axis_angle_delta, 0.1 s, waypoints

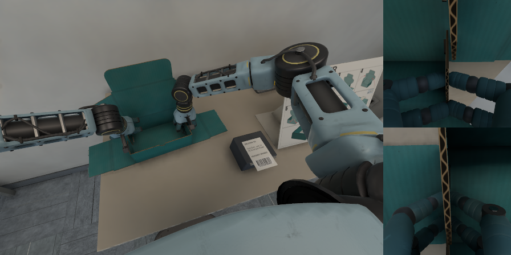R 492 -131 17, 1 1 -100, -1 100 1, 0, tips 18 -6 130, 19 8 131, -19 7 130, -19 -7 130. L 533 99 63, 50 1 -87, -1 100 0, 0, tips 19 7 109, 19 -7 109, -19 -5 104, -19 6 107. Base. Head -20 54. Camera 117 -24 567, 55 -20 -81, -34 -94 0

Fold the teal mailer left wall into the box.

right position: 0.0 -0.1 -1.2; rotation: -0.42 0.21 0.88 0.9; gripper: 0.1; thumb: 0.0 0.8 -0.4; index: 0.0 -1.3 -0.5; middle: 0.0 -1.1 -0.5; ring: 0.0 1.2 -0.5
left position: 0.3 0.0 -0.3; rotation: -0.02 1.00 0.09 0.9; gripper: 1.6; thumb: 0.0 1.1 0.0; index: 0.0 -1.1 0.0; middle: 0.0 -1.2 0.2; ring: 0.0 1.2 0.1
base: 0.1 0.0 0.0
head: -0.4 -0.6
